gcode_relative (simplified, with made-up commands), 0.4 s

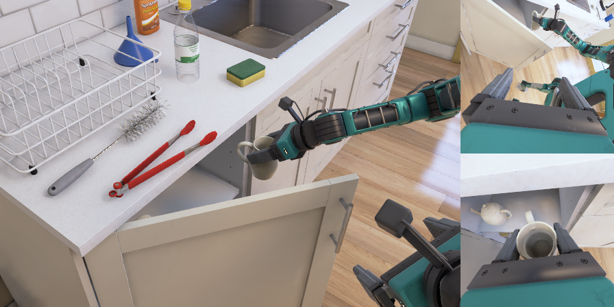R 407 -477 828, 63 -46 -63, -59 -81 0, 65. L 358 57 1111, -10 -75 -66, -87 -26 43, 94. Camera 615 339 1539, -12 -75 -65, -99 14 2

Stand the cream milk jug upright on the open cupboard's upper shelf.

T1 G91 G1 X-0.3 Y-0.1 Z-42.2 A0.0 B0.0 C0.0 S47.9
T2 G91 G1 X-0.2 Y-0.1 Z-42.9
